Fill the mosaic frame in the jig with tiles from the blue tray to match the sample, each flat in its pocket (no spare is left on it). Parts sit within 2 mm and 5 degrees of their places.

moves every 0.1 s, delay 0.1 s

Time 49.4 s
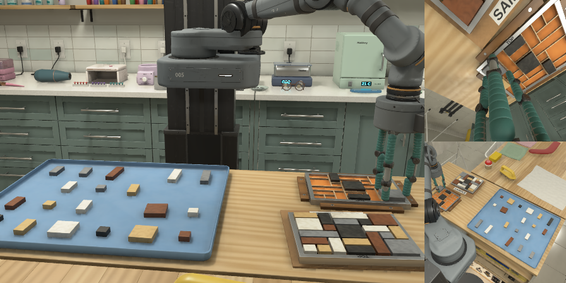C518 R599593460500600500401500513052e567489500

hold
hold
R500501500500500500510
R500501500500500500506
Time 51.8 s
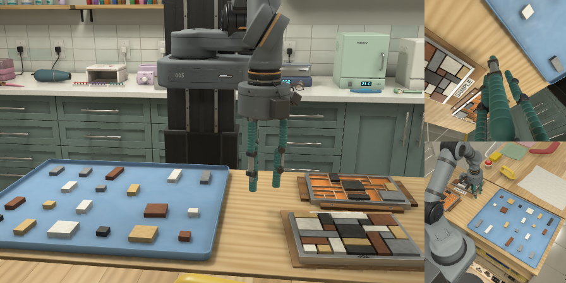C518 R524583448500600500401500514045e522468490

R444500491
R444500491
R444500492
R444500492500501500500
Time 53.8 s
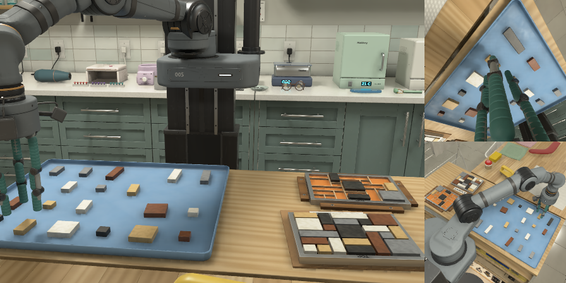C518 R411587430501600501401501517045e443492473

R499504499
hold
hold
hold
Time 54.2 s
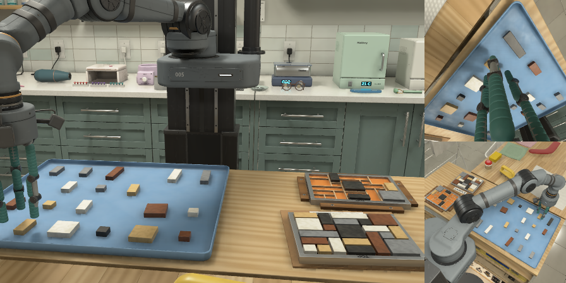C518 R410590429500600500401500517045e442493473

R501505499
R501509499
R501510499
R500509499
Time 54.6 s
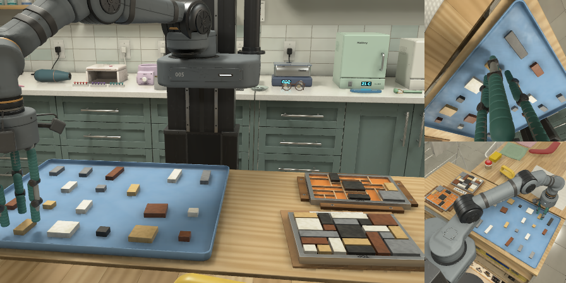C518 R411592429500600500401500517045e442495473

R500506500
R500504500
hold
hold
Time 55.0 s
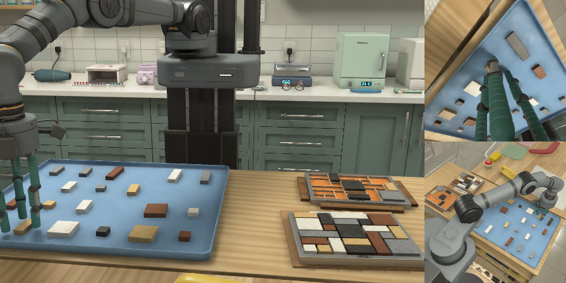C518 R411595429500600500401500517045e442497473

R500500500500500500460
R500500500500500500460
R500500500500500500460
R500500500500500500460
hold
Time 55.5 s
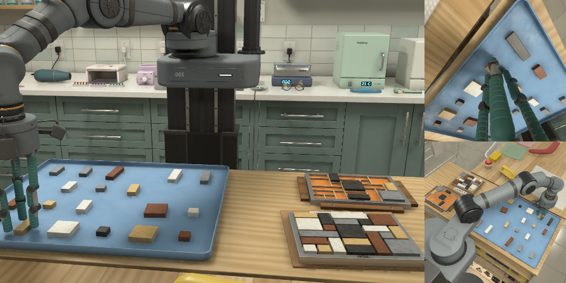C518 R411595429500600500401500517033e442497473

hold
hold
hold
hold
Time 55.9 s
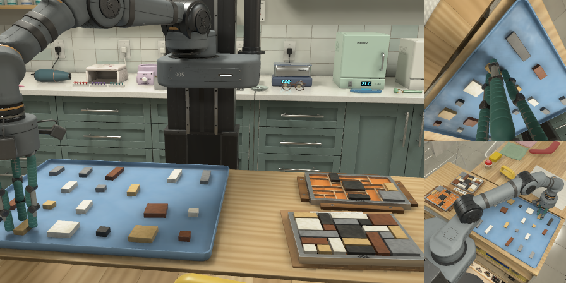C518 R411595429500600500401500517031e442497473

hold
R500491500
R502483501
R513476503500496500500e514481503
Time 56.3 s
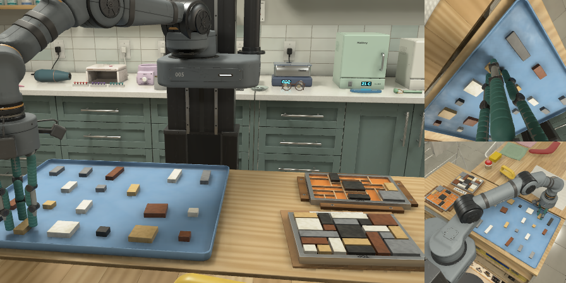C518 R411592429500600499401500517031e443494473

R525475505501491500500e523473504
R540480507501488501500e533468504
R549488509501487500500e539472506
R554495511501486500500e540477505
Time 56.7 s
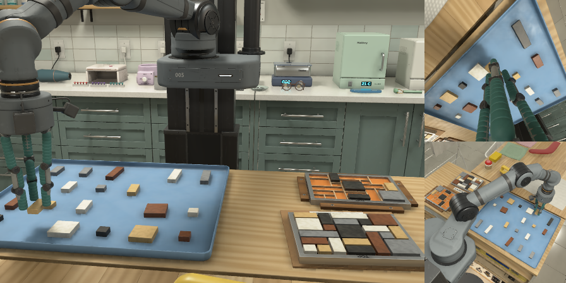C518 R420584431500600499400500506031e451484475

R555498511502486500500
R555500511501486500500
R554500511501486499500
R554500511501486499500
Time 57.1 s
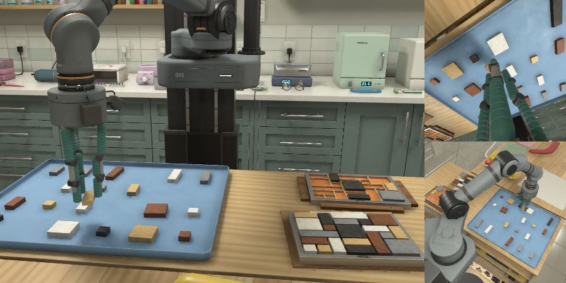C518 R444583436499600499401499485031e469475478

R554500510501486500500
R554500510501486500500
R554500510501487500500
R554500510501487499500
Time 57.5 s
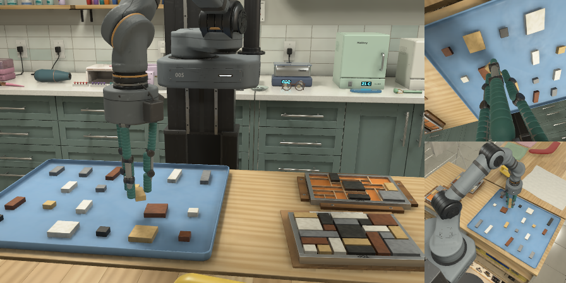C518 R467583440499600500407499465031e484469481

R554500511500486499500e536494510
R554500511500486499500
R554500511501486500500
R554500510501486500500
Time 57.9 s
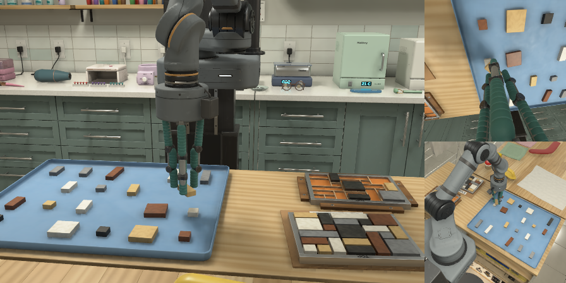C518 R493583446500600499417500444031e504465485

R554501509500487500500
R554500510500487499500
R554499511500486499500
R553500510500486500500
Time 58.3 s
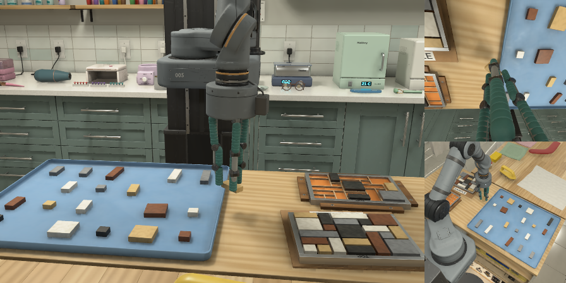C518 R514583450500600500428500430031e516464488

R553500510500486500500
R554500510501486499500
R554500510500486499500
R554500510500486499500e533506513
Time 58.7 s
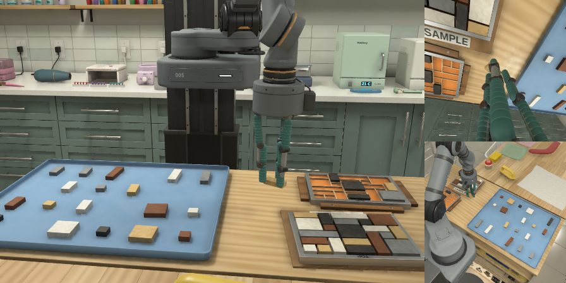C518 R537583455500600500445500417031e530464492

R554500511500486500500
R554500511500487500500
R553501510500487499500
R549504509500486499500
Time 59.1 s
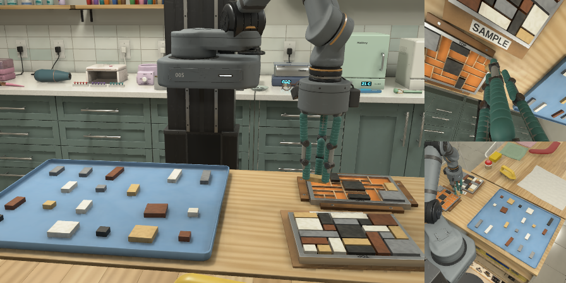C518 R561583460499600500463500407031e545467497

R543506508500486499500
R533509507500488499500
R522511504500491499500
R511511501499495499500
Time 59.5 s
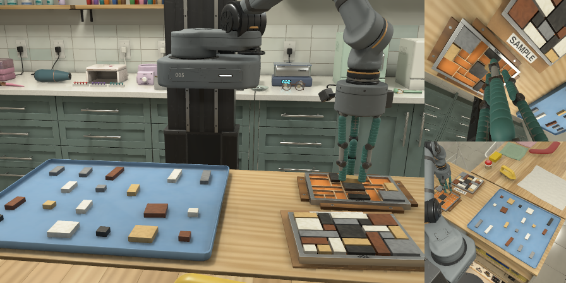C518 R580586464499600501484500401031e557473499

R504510500499498499500
R501507500
R500504500
hold
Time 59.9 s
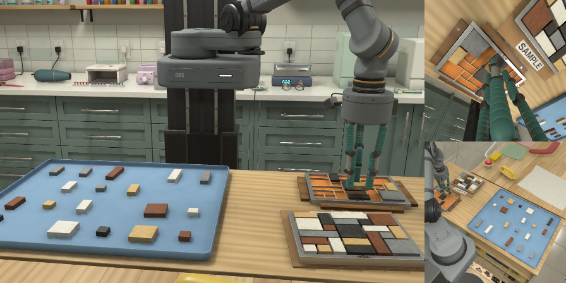C518 R582590464500600500488500401031e558475499

hold
hold
R499502500
R500505500
R500506500
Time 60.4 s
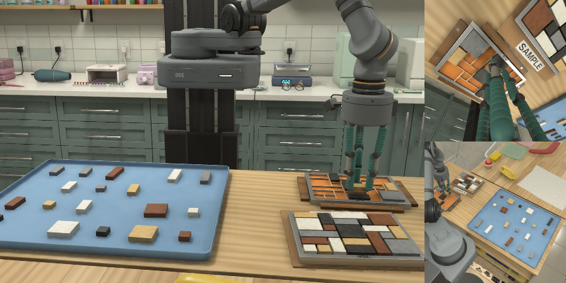C518 R582591464500600500487500401031e559476499

R500505500
R500505500
R500504500
R500502500
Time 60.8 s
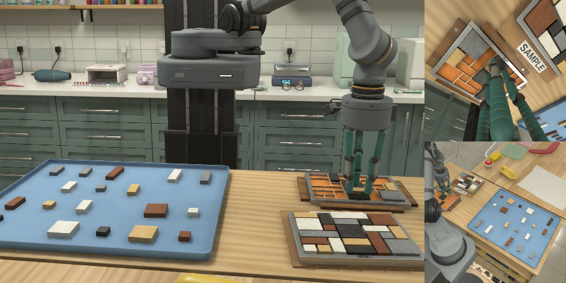C518 R582593464500600500487500401031e559477498

hold
hold
R500501500500500501510
R500501500500500501508
hold
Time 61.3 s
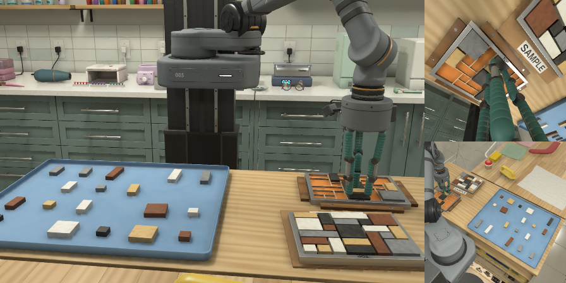C518 R582593464500600500487500401031e559477498

hold
R500497501
R500489501
R492481499500503500500
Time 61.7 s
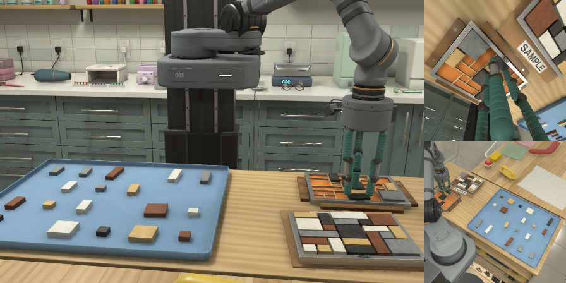C518 R582593464499600500487500401039e559477498

R479478497500509500500
R465481494500514500525
R454488493500517500500
R448494492501518500500e470490495
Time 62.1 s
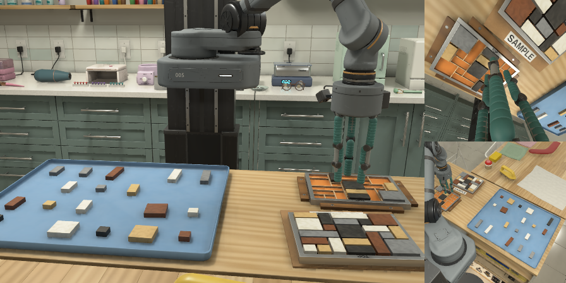C518 R574584463500600499476499403040e553469499

R446498492501518500500
R447500493500518500500
R446500491500519501500
R446500492501519501500
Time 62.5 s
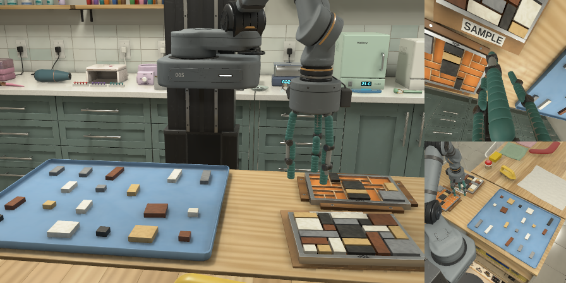C518 R551583459501600499450500413064e539465496

R446500492500518501500
R446500492500518500500
R446500493500519500500
R446500491500519501500
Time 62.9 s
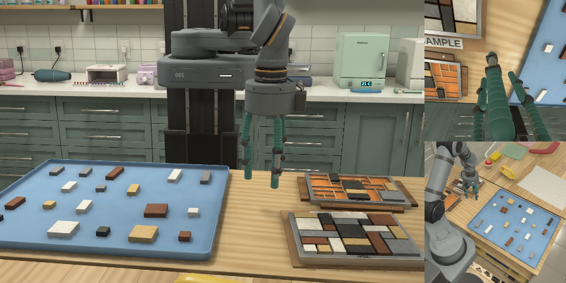C518 R528583455500600500428500430064e524463492

R447500492500518501500
R446500492500518500500
R446500492500519500500e466504495
R446501492500519501500e468507495
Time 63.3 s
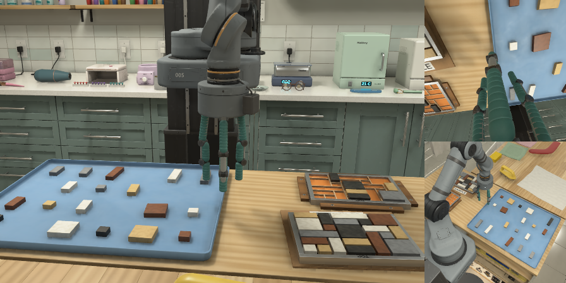C518 R504583452500600500412500453064e509463488

R447502493500518501500
R450504493500518500500
R456507493500518500500
R468511495500517501500
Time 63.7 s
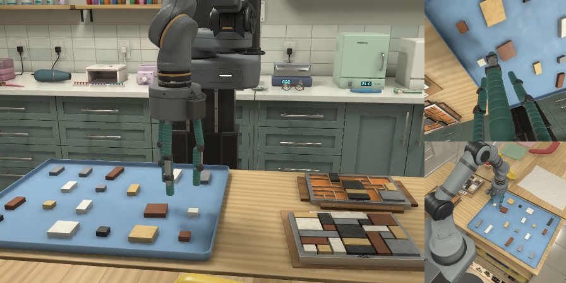C518 R482584448500600500402500480064e494466485

R481514497500514501500
R491512498499509501500
R497508499499504501500
R499504500
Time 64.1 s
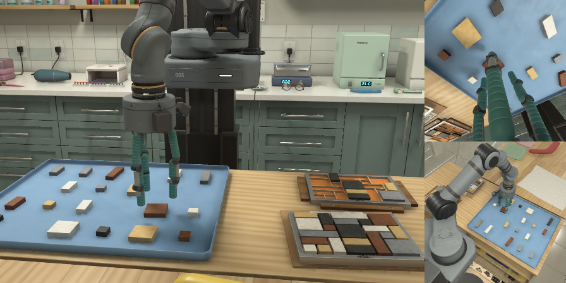C518 R472589446500600500400500501064e487471482

R500501500500500500500
hold
hold
R500504499
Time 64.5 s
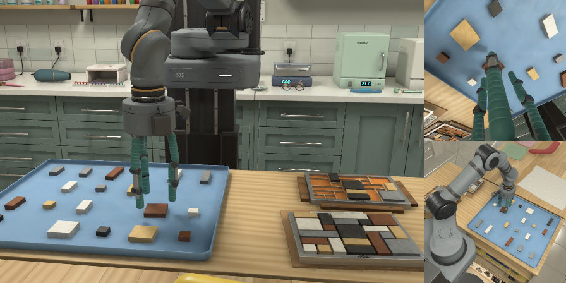C518 R471590446500600500400500502064e487472482

R501509500
R501511500
R500510500
R500506500
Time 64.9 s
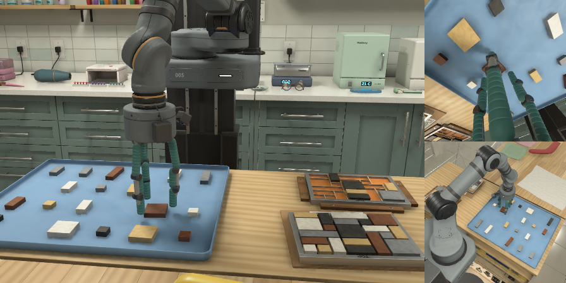C518 R472594446500600500400500502064e486475480

R500504500
hold
hold
R500500500500500500460
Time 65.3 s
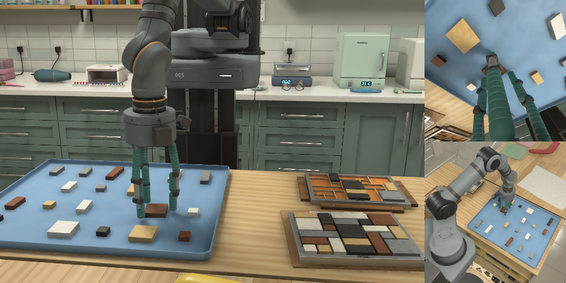C518 R472595446500600500400500502064e486475480

R500500500500500500460
R500500500500500500460
R500500500500500500460
R500500500500500500490
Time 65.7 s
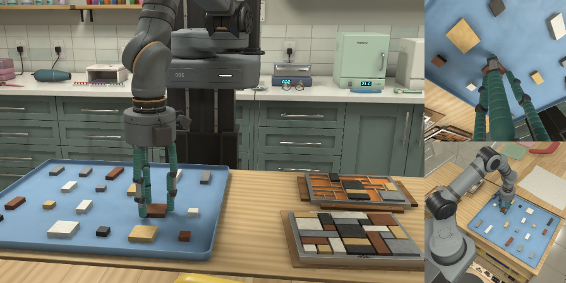C518 R472595446500600500400500502053e486475480

R500500500500500500490
R500500500500500500490
hold
hold
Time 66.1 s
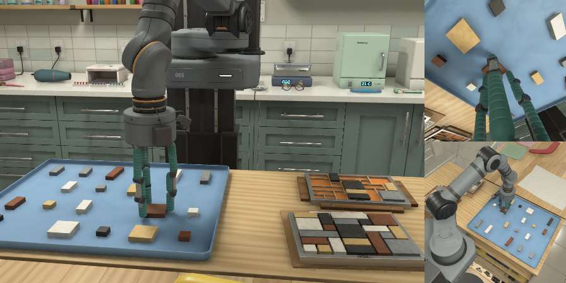C518 R472595446500600500400500502052e486475480

hold
R500492500
R502483501
R511476504500501500500
R523474507
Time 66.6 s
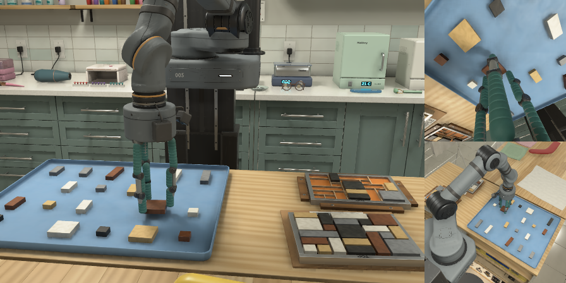C518 R472591446500600500400500502052e487473481

R537480510
R546489513
R551496514500501500500
R552499515e536495515
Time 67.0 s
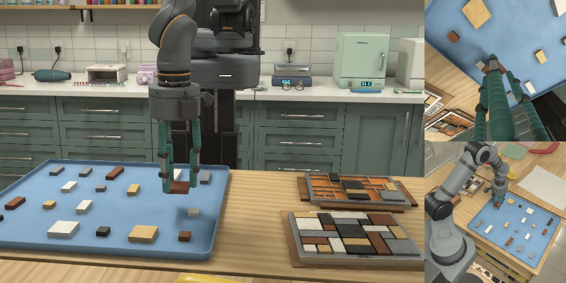C518 R486583450500600500400500503052e498465487

R551499515
R551500515501501499500
R552500514
R551500514
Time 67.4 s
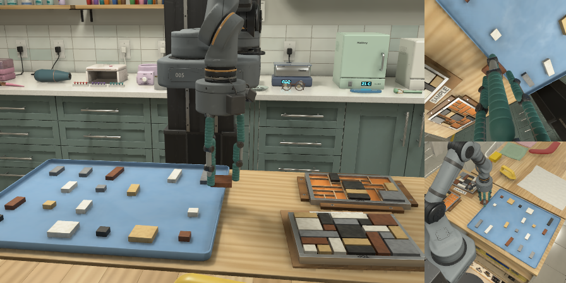C518 R509583457500600500400500504052e513462493

R552500514500500500500
R552500515500501500500
R552500515
R551500514
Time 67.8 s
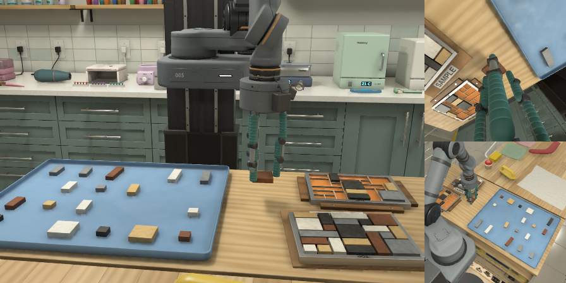C518 R531583464499600500400499506052e528462499

R551500514500501499500
R551500515
R551500515
R551500515e530508518
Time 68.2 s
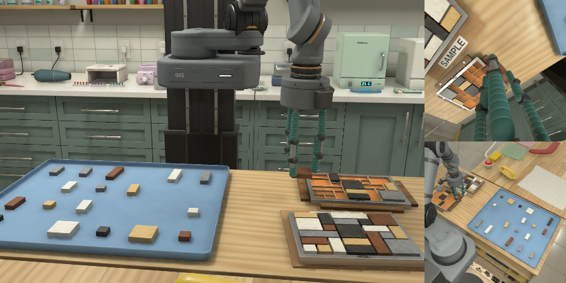C518 R553583470500600500400500507052e542463505

R552500515500501499500
R552499515
R552500514
R551501514500501499500
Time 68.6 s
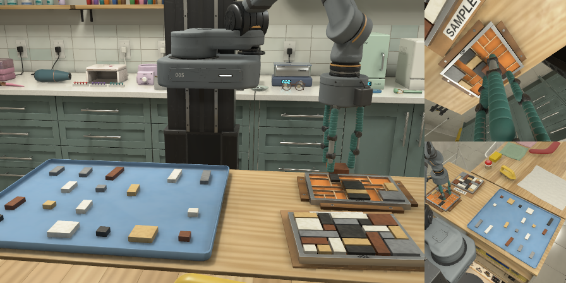C518 R575583477500600500400500508052e555466512

R547503513
R541506512
R531509509
R521511505499501499500
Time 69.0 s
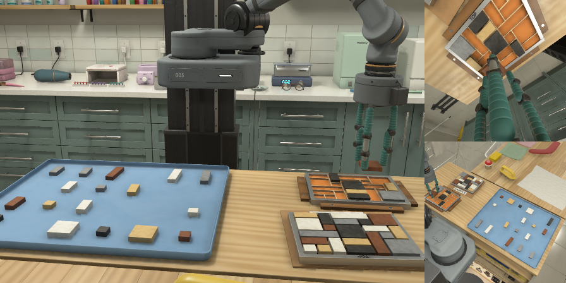C518 R596584483499600501400499509052e567472516

R510511502
R503510501
R500507500
R500504500
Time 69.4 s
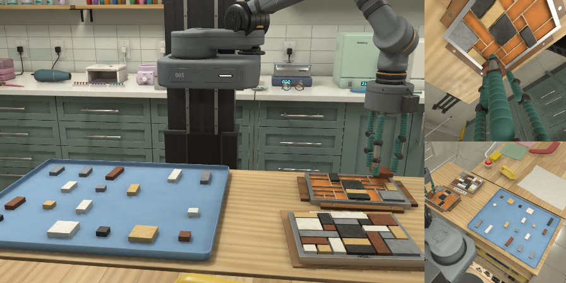C518 R601589485500600500400500510052e571476517

hold
hold
hold
R500502500
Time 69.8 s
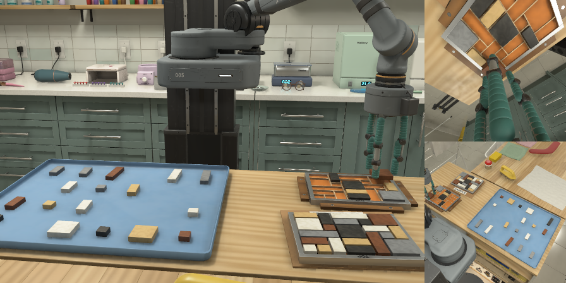C518 R602590485500600500400500510052e571477516

R500505500
R500506499
R500505499
R500505500
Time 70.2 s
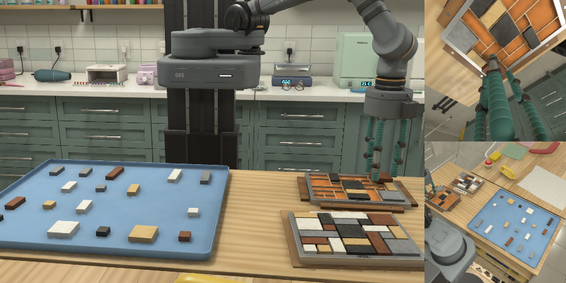C518 R602592484500600500400500510052e571478516

R500506500
R500504500
hold
hold
R500501500500500500510
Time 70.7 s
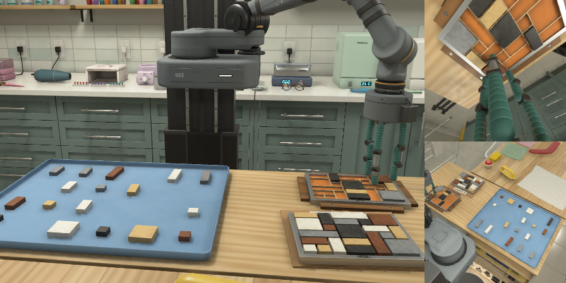C518 R602594485500600500400500510052e572480515

R500501500500500500506
hold
hold
R499495500
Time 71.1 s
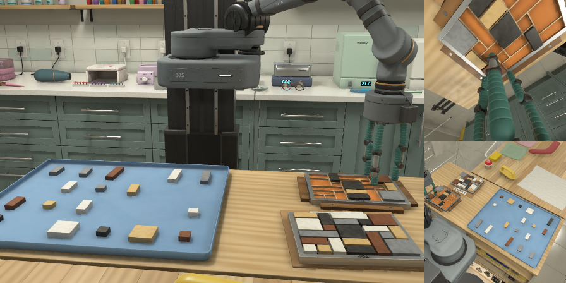C518 R602594485500600500400500510058e572480515

R499487500
R492480501
R480477502
R466480503500501501487
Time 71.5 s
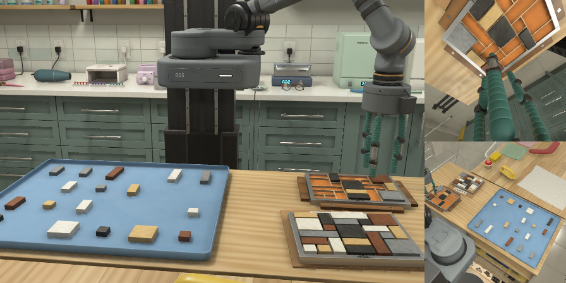C518 R599588485500600500400500510058e570476516

R454487504
R447493504e472480502
R445498504501501500500e470485500
R445500505
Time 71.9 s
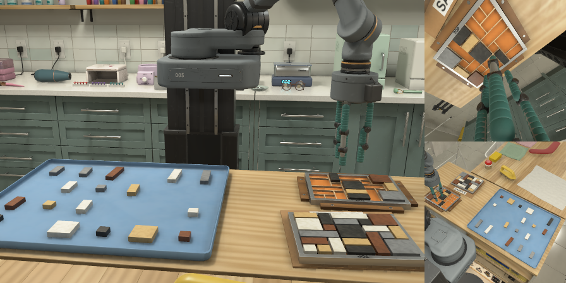C518 R579583486501600499401501511045e559465518

R445500505
R445500505
R445500505501501501500
R445500505
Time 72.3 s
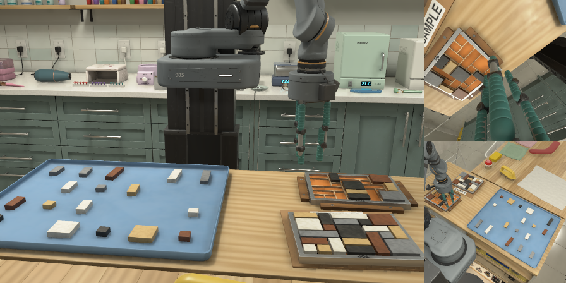C518 R555583488501600500401501512045e546459517

R445500504500501502500
R445500504500501502500
R444500505501501501500e464495495
R444500505501501501500e463496495
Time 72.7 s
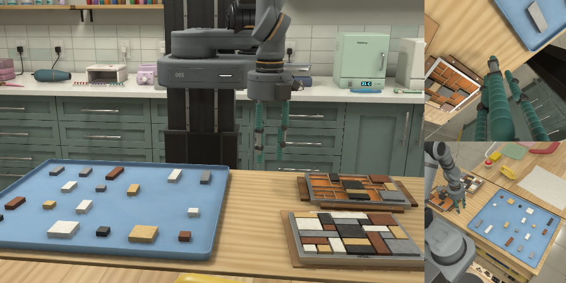C518 R528583490500600500401501513045e527455513

R445500505
R445500504500501501500
R445500504
R445501505501501501500
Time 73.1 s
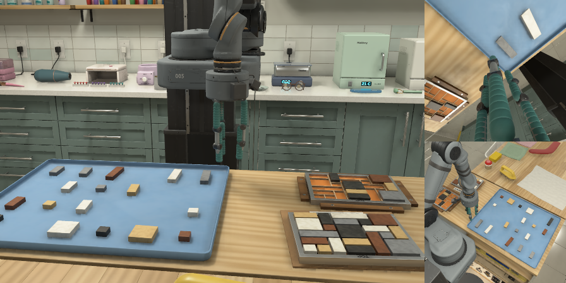C518 R507583492500600499401500514045e514453511

R445502505501502501500e461504500
R448504504e464505500
R455507504e467507497
R466511502500501501500e473510495
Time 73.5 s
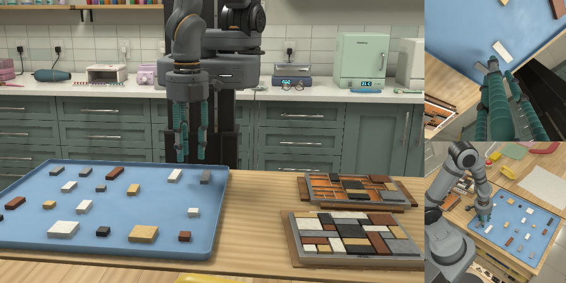C518 R485584494500600500401500516045e497454510

R479514501e481511494
R490512501e489510494
R496508501e496506498
R499504500
